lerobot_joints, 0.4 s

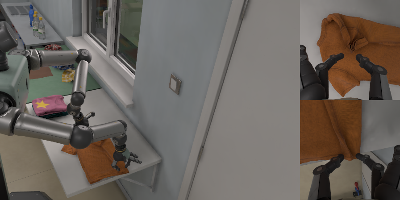R joints 80 12 -106 63 -62 -6 122, 633 -74 797, 13 4 -99, 93 33 14, 29, tips 0 -24 145, 23 102 129, 0 22 146, -23 102 129. L joints 89 27 -122 123 -72 -38 -56, 438 164 835, 36 12 -93, 45 -89 6, 30, tips 0 24 145, 23 -103 129, 0 -23 146, -23 -103 129. Torso joints 764. Base. Camera 467 -1229 2049, 19 81 -55, 98 -14 12
{"right_j1.pos": 79.6, "right_j2.pos": 12.4, "right_j3.pos": -106.3, "right_j4.pos": 63.3, "right_j5.pos": -62.1, "right_j6.pos": -5.7, "right_j7.pos": 122.1, "right_grip.pos": 23, "right_thumb_x.pos": 0.0, "right_thumb_y.pos": -24.4, "right_thumb_z.pos": 144.9, "right_index_x.pos": 23.0, "right_index_y.pos": 102.4, "right_index_z.pos": 128.8, "right_middle_x.pos": 0.0, "right_middle_y.pos": 22.4, "right_middle_z.pos": 146.3, "right_ring_x.pos": -23.0, "right_ring_y.pos": 102.3, "right_ring_z.pos": 129.5, "left_j1.pos": 89.3, "left_j2.pos": 26.8, "left_j3.pos": -122.1, "left_j4.pos": 123.2, "left_j5.pos": -72.3, "left_j6.pos": -38.3, "left_j7.pos": -55.8, "left_grip.pos": 23, "left_thumb_x.pos": 0.0, "left_thumb_y.pos": 24.3, "left_thumb_z.pos": 144.8, "left_index_x.pos": 23.0, "left_index_y.pos": -102.7, "left_index_z.pos": 128.8, "left_middle_x.pos": 0.0, "left_middle_y.pos": -22.9, "left_middle_z.pos": 146.3, "left_ring_x.pos": -23.0, "left_ring_y.pos": -102.7, "left_ring_z.pos": 128.9, "t1.pos": 764.1, "forward.pos": 0.0, "left.pos": 0.0, "turn_left.pos": 0.0}

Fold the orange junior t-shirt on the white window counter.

{"right_j1.pos": 79.4, "right_j2.pos": 12.4, "right_j3.pos": -106.1, "right_j4.pos": 63.3, "right_j5.pos": -63.4, "right_j6.pos": -5.0, "right_j7.pos": 122.6, "right_grip.pos": 18, "right_thumb_x.pos": 0.0, "right_thumb_y.pos": -20.4, "right_thumb_z.pos": 143.9, "right_index_x.pos": 23.0, "right_index_y.pos": 101.4, "right_index_z.pos": 129.8, "right_middle_x.pos": 0.0, "right_middle_y.pos": 16.4, "right_middle_z.pos": 145.3, "right_ring_x.pos": -23.0, "right_ring_y.pos": 101.3, "right_ring_z.pos": 130.5, "left_j1.pos": 89.7, "left_j2.pos": 27.2, "left_j3.pos": -121.3, "left_j4.pos": 122.4, "left_j5.pos": -72.6, "left_j6.pos": -36.6, "left_j7.pos": -54.5, "left_grip.pos": 24, "left_thumb_x.pos": 0.0, "left_thumb_y.pos": 24.2, "left_thumb_z.pos": 144.8, "left_index_x.pos": 23.0, "left_index_y.pos": -102.4, "left_index_z.pos": 129.4, "left_middle_x.pos": 0.0, "left_middle_y.pos": -22.6, "left_middle_z.pos": 146.2, "left_ring_x.pos": -23.0, "left_ring_y.pos": -102.4, "left_ring_z.pos": 129.4, "t1.pos": 764.1, "forward.pos": 0.0, "left.pos": -0.1, "turn_left.pos": 0.0}
